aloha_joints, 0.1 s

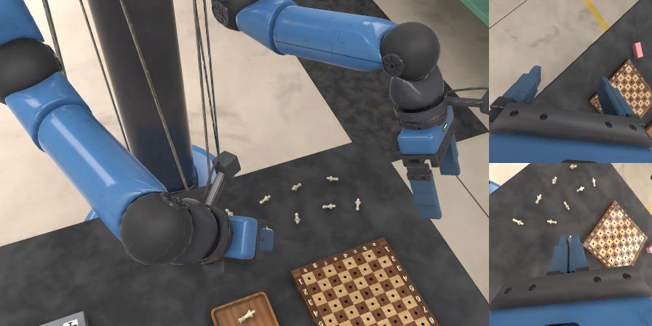R joints -31 21 76 39 -92 58, 431 165 74, -28 57 -77, 46 78 42, 6. L joints 36 -12 122 0 -79 -165, 397 443 90, 42 30 -85, 74 -65 13, 94. Torso joints 704. Camera 760 85 696, -60 10 -79, 16 99 0
[0.622, -0.201, 2.127, -0.002, -1.381, -2.877, 1.00, -0.549, 0.366, 1.333, 0.686, -1.606, 1.012, 0.06, 0.704]

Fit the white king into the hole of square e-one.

[0.623, -0.201, 2.127, -0.001, -1.381, -2.877, 1.00, -0.636, 0.380, 1.372, 0.536, -1.559, 0.821, 0.05, 0.704]
